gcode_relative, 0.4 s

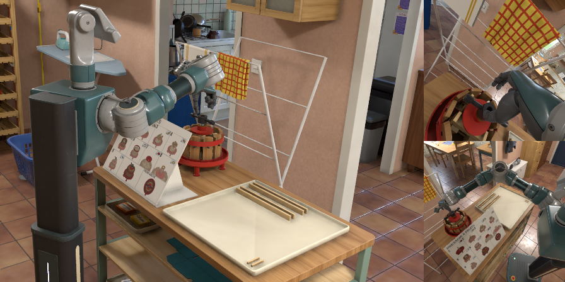R 742 -117 259, 12 -5 -99, 92 -37 13, 62, tips 15 8 124, 24 86 125, 6 85 125, -10 41 63, -22 39 57. Base. Camera -1237 -945 903, 87 35 -35, 39 -92 5

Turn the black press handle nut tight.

G91 G1 X2.1 Y-0.1 Z0.2 A-0.2 B-0.4 C0.0 S62.7
M100 (ring) 0.1 0.2 1.4
M100 (little) -0.4 0.0 1.2
